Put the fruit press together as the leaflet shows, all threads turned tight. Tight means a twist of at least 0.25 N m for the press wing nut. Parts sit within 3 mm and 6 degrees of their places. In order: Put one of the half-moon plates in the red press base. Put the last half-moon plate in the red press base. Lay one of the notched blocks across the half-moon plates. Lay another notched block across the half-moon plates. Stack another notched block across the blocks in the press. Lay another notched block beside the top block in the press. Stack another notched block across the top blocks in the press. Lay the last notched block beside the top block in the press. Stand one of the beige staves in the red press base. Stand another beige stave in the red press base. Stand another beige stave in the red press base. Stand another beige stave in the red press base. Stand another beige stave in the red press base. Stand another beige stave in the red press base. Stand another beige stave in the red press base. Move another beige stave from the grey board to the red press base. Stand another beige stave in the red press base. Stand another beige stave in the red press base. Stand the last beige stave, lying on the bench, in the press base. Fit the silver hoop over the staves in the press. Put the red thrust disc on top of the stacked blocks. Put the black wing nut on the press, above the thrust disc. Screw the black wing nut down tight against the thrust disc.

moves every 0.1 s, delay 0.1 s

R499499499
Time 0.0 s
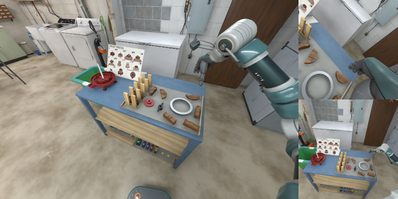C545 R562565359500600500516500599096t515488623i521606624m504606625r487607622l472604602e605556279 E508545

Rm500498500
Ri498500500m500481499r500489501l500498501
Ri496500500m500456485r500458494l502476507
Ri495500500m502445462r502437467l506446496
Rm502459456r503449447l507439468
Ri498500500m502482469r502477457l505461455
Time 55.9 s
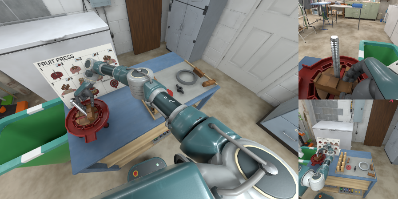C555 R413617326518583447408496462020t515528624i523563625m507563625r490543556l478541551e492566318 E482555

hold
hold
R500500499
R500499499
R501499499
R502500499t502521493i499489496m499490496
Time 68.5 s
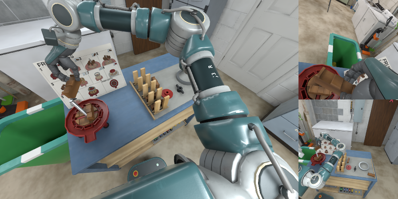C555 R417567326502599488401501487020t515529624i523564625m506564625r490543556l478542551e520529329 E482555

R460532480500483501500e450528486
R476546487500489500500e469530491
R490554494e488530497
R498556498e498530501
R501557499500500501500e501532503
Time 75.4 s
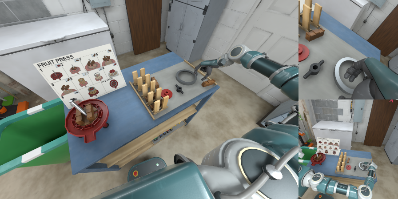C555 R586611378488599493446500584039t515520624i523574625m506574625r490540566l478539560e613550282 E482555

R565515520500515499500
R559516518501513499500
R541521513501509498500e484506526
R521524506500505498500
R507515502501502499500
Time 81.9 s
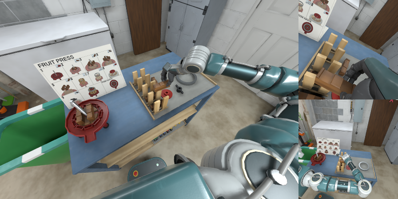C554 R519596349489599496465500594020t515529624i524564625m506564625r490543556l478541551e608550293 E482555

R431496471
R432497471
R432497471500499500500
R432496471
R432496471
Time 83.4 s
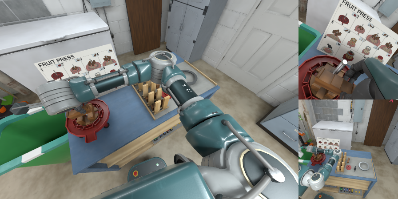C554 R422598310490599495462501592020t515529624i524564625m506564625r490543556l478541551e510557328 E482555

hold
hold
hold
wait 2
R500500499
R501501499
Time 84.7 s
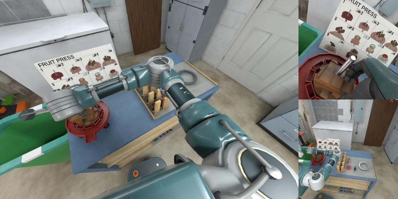C554 R420604310487599495461499592020t515529624i524564625m506564625r490543556l478541551e510561328 E482555

R499509503499500504500
R499509501
R499509499500500501500
R499507499
hold
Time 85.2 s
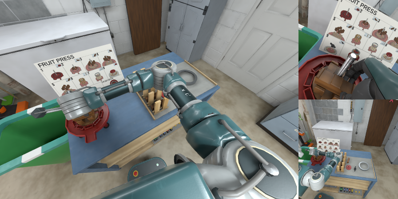C555 R419609313481598494462498593020t515529624i524564625m506564625r490543556l478541551e513565328 E482555

hold
R500500499
Rt502521493i498489497m500489496
Rt501507498i499496499m500496499
R499500499t500499500i500501500m500501500
Rt500499500i500501500
R499498499t500499500i500502500m500502500
R500489499t500499500i500502500m500502500
R500478499t500496500i500504500m500505500r500499501l500499501
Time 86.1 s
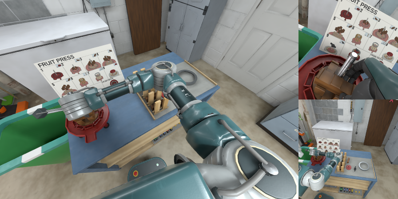C555 R419609313480598494462498593025t515526624i524566625m506566625r490543556l478541551e513566328 E482555

R500466498m500504500r500499502l501498503e498479503
R499460498t500498500r500498506l501498505
R499455499i500501500r500499504
R500455499
R500461499r500498503l500500502
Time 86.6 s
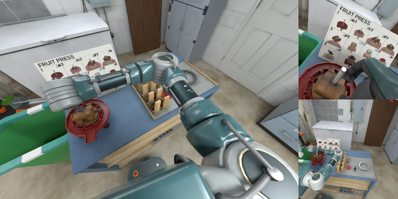C555 R419593313480598494462498593032t515523624i524570625m506570626r490541561l479539555e512557329 E482555

R499471499r500498503
R499484499r500499503l500500502
Rr500500502l500500502
hold
Rr500501501
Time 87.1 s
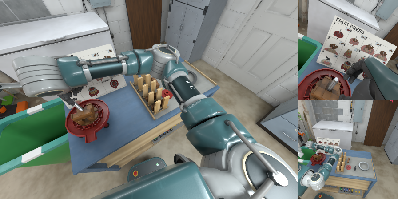C555 R419580313480598494462498593032t515523624i524570625m506570626r490539564l478539558e511550329 E482555

Rr500501501
hold
B500499505
B500494518
B500487537
B501482554
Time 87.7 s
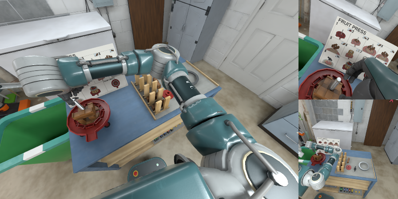C554 R419580313480598494462498593032t515523624i524570625m506570626r490540566l478539559e512550329 E482555

B501479562
B501480561
B501483551
B501489534
B501495515
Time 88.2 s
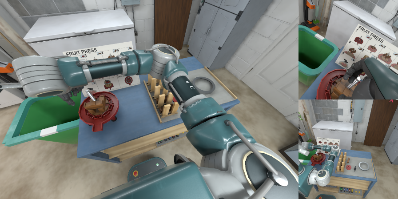C555 R419580313480598494462498593032t515523624i524570625m506570626r490540566l478539559e511550329 E482555

hold
hold
hold
hold
R502499500i500501500
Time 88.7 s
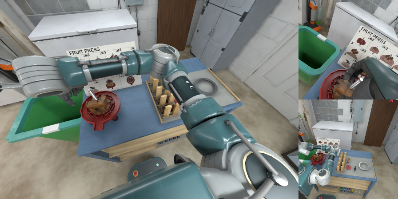C555 R419580313480598494462498593032t515523624i524570625m506570626r490540566l478539559e511550329 E482555

R510496505500497500500t500497500i500504500m500503500
R521494513500493499500
R538497524500488499500
R552503532500484499500
R560507537500482499500e583513504
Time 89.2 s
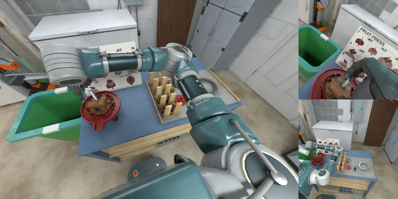C554 R430579320482598492451498587038t515520624i524574625m506573626r490540566l478539559e522551332 E482555

R560507537500481499500e584511496
R559507536500481499500e580510488
R558507536500481499500e574510482
R558507537501481499500e565507478
R559507537501481499500
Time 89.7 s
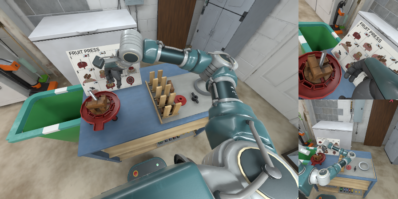C555 R461583338487598487425499567038t515520624i524574625m506573626r490540566l478539559e562557328 E482555

R559507537501481499500
R559507537501480499500
R558507537501480499500
R558507537501481499500
R559507536501481499500
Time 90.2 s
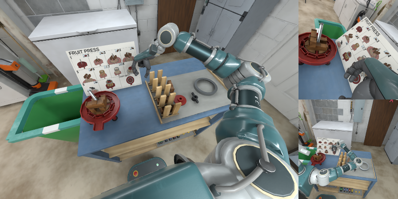C555 R492586358493599486408499538038t515520624i524574625m506573626r490540566l478539559e584560317 E482555

R559507536502480499500
R559507536502480499500e499499501
R558509536502481499500e492497507
R556515535502482499500e486499511
R551525531501483499500e481502512
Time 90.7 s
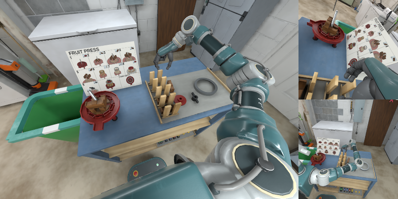C555 R523591377498599487400499506038t515520624i524574625m506573626r490540566l478539559e586560315 E482555

R540536524501486499500
R528544516501490499500
R515552508501494498500
R507553503501497499500
R502547500
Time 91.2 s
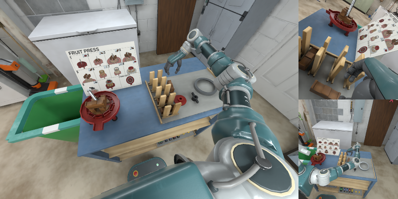C555 R539612386501599487401499488038t515520624i524574625m506573626r490540566l478539559e578564320 E482555

R500536498
R498519498
R499506498
hold
hold
R498507497
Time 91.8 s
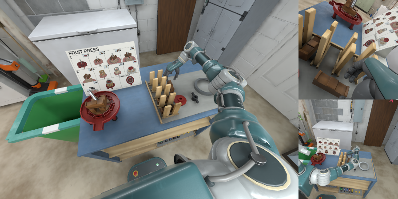C555 R540625387501599488401499487038t515520624i524574625m506573626r490540566l478539559e575571320 E482555

R497515496500499499500
R497520496
R498517498
R499510498
R499503498
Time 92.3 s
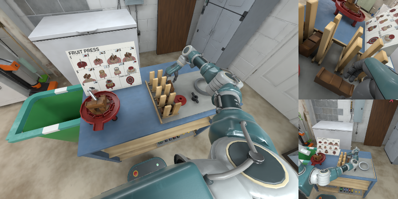C555 R539631386502599488401500486038t515520624i524574625m506573626r490540566l478539559e573573320 E482555

hold
Rt500504500i500497500m500497500
Rt500506500i500495500m500494500
Ri500495500
Rt500504500i500495500m500494500
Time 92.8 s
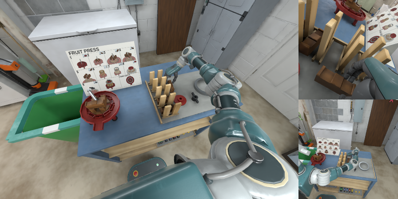C555 R539633386502599488401500486031t515524624i524570625m506569626r490540566l478539559e573574320 E482555

Rt500504500i500495500m500494500
Rt500504500i500495500m500494500
Rt500499500i500495500m500499499
Rt500505498i500498499m500497498
Rt501517496i499494498m500492497r500500498l501500499
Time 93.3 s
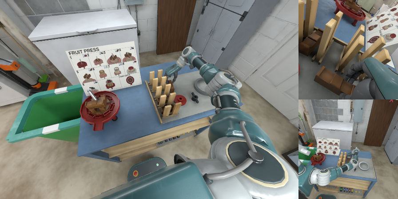C555 R539633386502599488401500486024t515526625i524564626m506565626r490540566l478539559e573574320 E482555

Rt503527491i498490496m499488495r500500497l501501497
Rt503529490i498487496m499486495
Ri498486496m499485494r500500497l501500497
Rr500500497l500500498
Rl500500498
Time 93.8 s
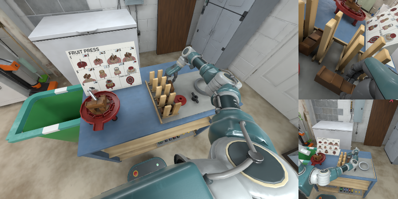C555 R539633386502599488401500486020t515529624i523564625m506564625r490540562l479540556e573574320 E482555

Rr500500497l500500498
R499496498
R499484498r500501497l500501498e503491501
R499468499
R500452499
R499442498r499501499l500501499
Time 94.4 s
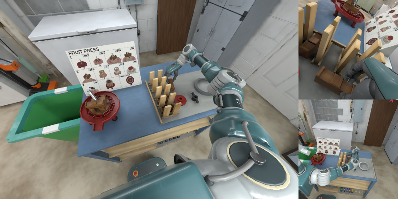C555 R539629386502599488401500486020t515528624i523564625m506563625r491541558l479540553e575571319 E482555

R495438497500501500500
R490439495500504500500e507478500
R476446489500510500500r500501499e512482496
R463456483500515500500
R448474477500521500500
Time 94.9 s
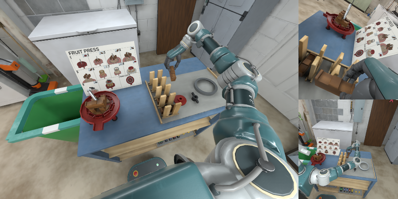C555 R535598384501599488400500493020t515528624i523564625m506563625r490542557l478541551e581560319 E482555

R439490473500525500500
R434502471500527500500
R433506471500527501500e501502499
R433508470500527501500
R434508470500527501500
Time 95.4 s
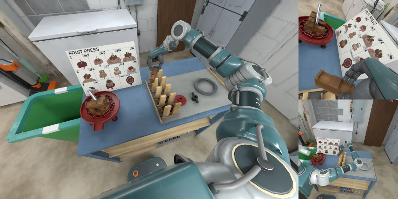C555 R504592372497599489406501534020t515528624i523564625m506563625r490542556l478541551e585561316 E482555

R433507470500527500500
R434507471500528500500
R433507471501528500500
R434507471501528501500
R434506471501527501500e433505520
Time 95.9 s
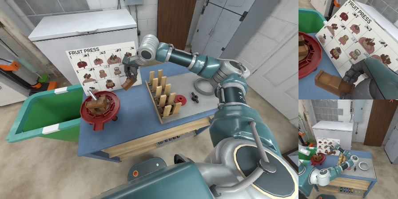C555 R471596359492599491432501573020t515528624i523564625m506563625r490542556l478541551e570563324 E482555

R434507471501527500500e425503516
R435507471501527500500e418504509
R439507472500525500500e419506501
R454509478500520500500e438505496
R470511486500513500500
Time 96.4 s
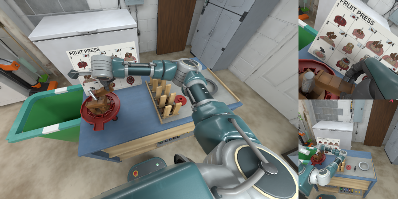C555 R438600345489599496472500596020t515528624i523564625m506563625r490542556l478541551e533565331 E482555

R487508493501506500500
hold
R500500499
hold
R499500499500500501500
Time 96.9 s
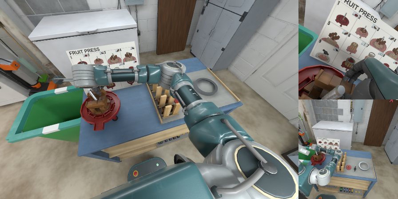C555 R430603342488599498484500599020t515528624i523564625m506563625r490542556l478541551e522567330 E482555

R500501498499500505500
R502503497499500509500t502528489m499487494r500501500
R503504496499500511500
R503505495499500512500
R502506496500500511500
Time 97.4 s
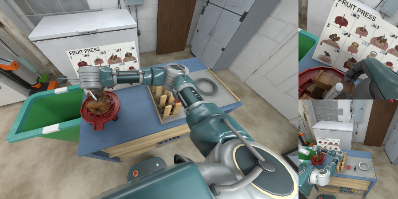C555 R431605341478598497484499599020t515529624i523564625m506564625r490543556l478542551e527570330 E482555

R501508497500499509500
R500509498
R500510499
R499507498
hold
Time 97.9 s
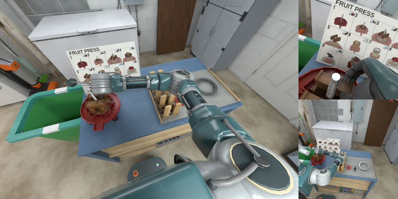C555 R431608341466594497483497599020t515529624i523564625m505564625r490543556l478542551e533576328 E482555

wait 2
Rt501514496i499493498m500493498
R500500499t500501500i500499500m500499500
Rt500499500i500501500m500501500
R499499499t500499500i500502500m500502500
R499490498t500499500i500502500m500502500e500492503
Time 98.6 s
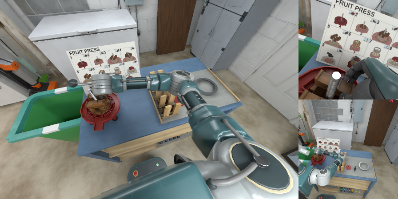C555 R431609341466594497483497599023t515526624i523565626m506565626r490543556l478542551e533577328 E482555

R499481498t500498500i500503500m500503500
R500476499t500496500i500504500m500505500r500498503l500499501
R500479499t500497500r500497504l501498505
R499487499r500497504l500499504
R499495498t501500500m501500500r500499505
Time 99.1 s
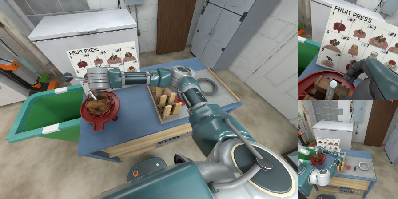C555 R431601341466594497483497599032t514523624i523569626m506570626r490541559l478540553e532572330 E482555

Rr500500504l500500502
hold
Ri500501500r500500501
Rt515506500i501513500m500505501r500499502l500500501
Rt540526492i502535496m500521504r499499519l501498506
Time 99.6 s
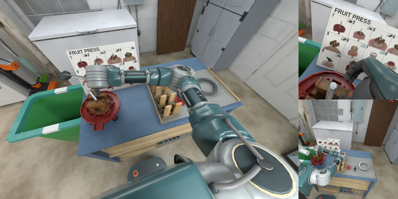C555 R431600340466594497483498599033t516523624i523571626m507570626r490540564l478540557e532571330 E482555

Rt550546477i503555485m499549499r496526550l497505531
Rt537559461i502556474m498565485r493579548l488541546
Rt503558456i501534480m498553479r493599516l478577524
Rt489537471m498529482r496574487l484576496
Rt488516489i500506494m499511490l495539486
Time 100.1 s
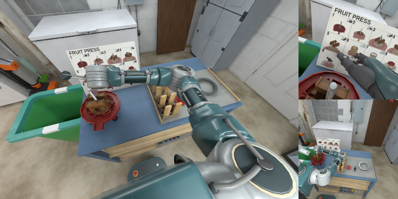C555 R431600340466594497483498599031t567594581i527638603m505642613r483624614l460595603e532571330 E482555

Rt494502500i501500500m500498501r500510491l499508493
Rt495493509i502491508m500451519r501479512l500493506
Rt489486515i502477517m501404499r505423512l508457514
Rt482481515i501474517m501405457r507399474l517425491
Rt481485510i500481511m500444442r506428445l517432460
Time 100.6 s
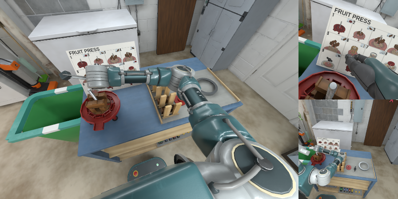C555 R431600340466594497483498599000t551592588i529625613m505571620r486586620l463589604e532571330 E482555

Rt485491504i500490505r503474446l515468451
Rt494497499i500496502l506496474
Rt498497501m500500493l501500491
R500497499m500501495r500500498l500500497
R503485500500499500500t500498501l500500498
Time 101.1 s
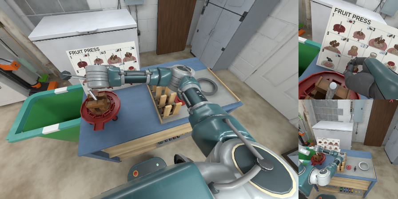C555 R431600340466594497483498599000t533580594i529610621m505539566r491537559l479537556e532571330 E482555

R509474501500496499500t500499500l500500499
R529476505500487498500e537484504
R550487509501478496500
R565499512501473496500
R569506511501471496500
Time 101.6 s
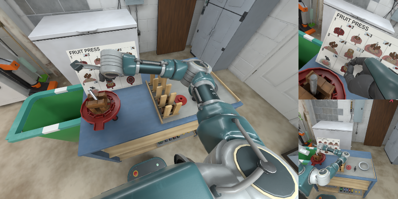C555 R446591343472595491463497593000t533578595i529610621m505540564r491537559l478537555e546566331 E482555

R568511511502471496500
R567511511503470496500
R567511511503470496500e559491469
R567510512503471496500e553489468
R568511511503471497500
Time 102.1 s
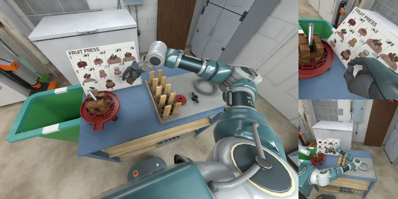C555 R481596348485598484421498562000t533578595i529610621m505540564r491537559l478537555e582564318 E482555

R568512510504470497500
R568511510505470498500
R567511510505470498500
R568511510505470498500
R568511510505469499500
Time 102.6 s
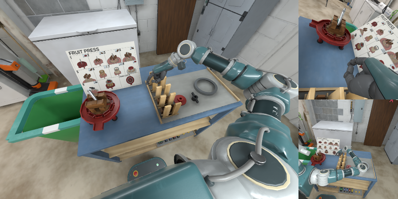C555 R516602354497599488401499515000t533578595i529610621m505540564r491537559l478537555e599561304 E482555

R568511510505470500500
R568512510504470500500
R567516509504470499500e500500499
R563520509504472500500e497500503
R551531507504477500500
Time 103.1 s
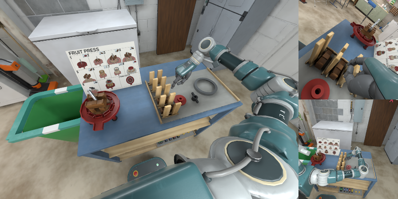C555 R551609360500600497407499464000t533578595i529610621m505540564r491537559l478537555e602561299 E482555

R536541504502483500500
R519542501501490499500
R508534500
R501520498
R500507498
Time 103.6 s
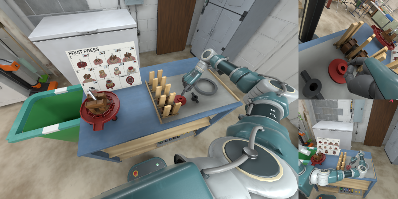C555 R564627362500600500416499446000t533578595i529610621m505540564r491537559l478537555e600565301 E482555

hold
hold
R499508499500499500500
R499515499
R499518499
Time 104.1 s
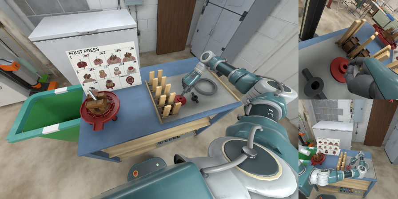C555 R564630362500600500416500446000t533578595i529610621m505540564r491537559l478537555e599567301 E482555

R500513499
R507508501
R514502503
R518500504
R518499504i500496502
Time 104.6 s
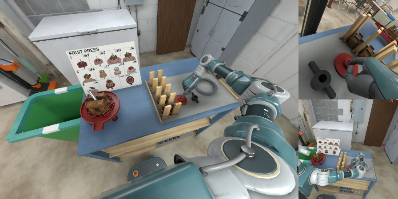C555 R568635363500600500416500446000t533578595i528613620m505540564r491537559l478537555e598569302 E482555

R511499502i501495502
Ri501494502
Ri501494502
Ri500495502
Ri500495502
hold
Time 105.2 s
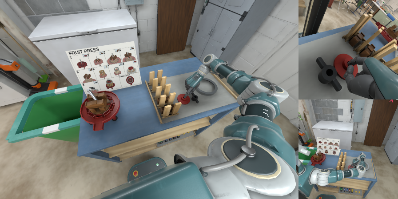C555 R572635364500600500416500446000t533578595i529611621m505540564r491537559l478537555e597569303 E482555

R500496498
R499492498
hold
R498494499i500499500
R496488498i500503499
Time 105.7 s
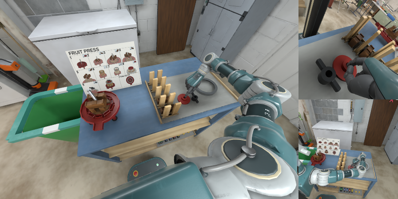C555 R572633364500600500416500446000t533578595i529606623m505540564r491537559l478537555e598568303 E482555

R491479497500502500500
R474478493500507500500i500503499
R457483488500512500500e510491491
R448487485500515500500
R450489486500515500500
